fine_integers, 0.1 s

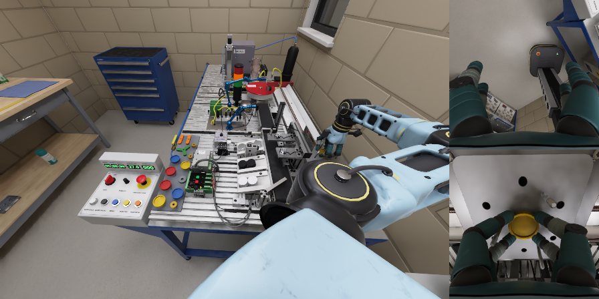R 109 -708 71, 0 0 -100, -66 75 0, 26, tips 20 -21 130, 19 22 130, -19 20 130, -19 -20 130. L 378 300 304, 0 0 -100, 0 -100 0, 112, tips 19 66 131, 19 -66 131, -19 -66 131, -19 66 131. Base. Head -46 46. Camera 107 -58 568, 49 -50 -72, -72 -70 0
10910,-70796,7114,11034,-29392,-6,2630,2014,-2096,12999,1857,2154,13043,-1857,1967,13004,-1857,-2036,13028,37844,30049,30429,-31408,-2,27,11170,1859,6611,13104,1857,-6610,13103,-1857,-6610,13103,-1857,6613,13102,0,0,0,-7986,8002

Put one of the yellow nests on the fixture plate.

10914,-70793,7247,11026,-29395,5,2843,2013,-2296,12999,1857,2354,13043,-1857,2167,13004,-1857,-2236,13028,37853,30020,30443,-31411,-1,17,11170,1859,6611,13104,1857,-6610,13103,-1857,-6610,13103,-1857,6615,13101,4,-2,1,-7988,7998
